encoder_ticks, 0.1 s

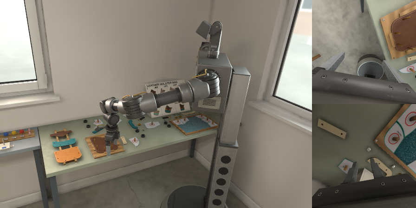R joints 11 98 -100 96 0 2 89, 61 -681 92, 0 0 -100, 0 100 0, 36. L joints 75 27 -97 70 -72 -8 133, 577 259 132, 0 0 -100, 0 -100 0, 110. Torso joints 840. Base. Camera 157 1405 970, 13 -90 -41, -98 -17 5
2172,3168,905,3142,2043,2074,3056,36,2902,2352,943,2848,1223,1958,3564,110,840,0,0,2048

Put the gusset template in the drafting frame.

2184,3130,959,2986,1974,2190,2988,36,2902,2353,943,2850,1223,1958,3565,110,840,0,0,2048
